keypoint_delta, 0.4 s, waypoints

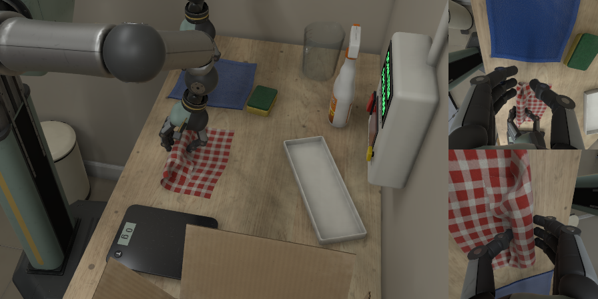R -109 924 913, -26 96 7, -94 -26 24, 31, tips 0 -24 144, 23 24 147, 0 25 147, -23 25 147. L -66 825 1113, 0 100 0, 97 0 -24, 21, tips 0 20 145, 23 -18 147, 0 -18 146, -23 -18 146. Base. Camera 966, 0 72 69, 100 0 0

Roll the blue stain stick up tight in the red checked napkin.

R531509494449488510480485502t500524490i500485496m500484495r500485496 L500500500504500500495500502t500500500i500500500m500500500 B500500500
